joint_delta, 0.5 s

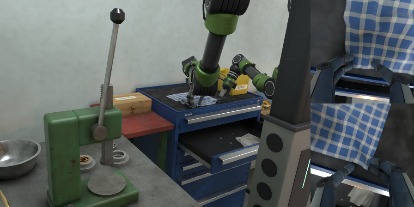R joints 16 6 99 36 -111 50, 535 -278 987, 37 0 -93, 43 -88 18, 36, tips 0 -27 146, 12 26 147, -12 26 146. L joints -29 22 76 33 -74 123, 547 -102 978, 0 0 -100, 12 -99 1, 40, tips 0 29 146, 12 -28 147, -12 -28 147. Torso joints 785. Base. Camera -625 909 1489, 80 -51 -33, -52 -85 6

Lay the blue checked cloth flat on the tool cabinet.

R501500526506477516499t500500500i500501500m500500500 L500500509500493505501t500499500i500498500m500498500 B500500500
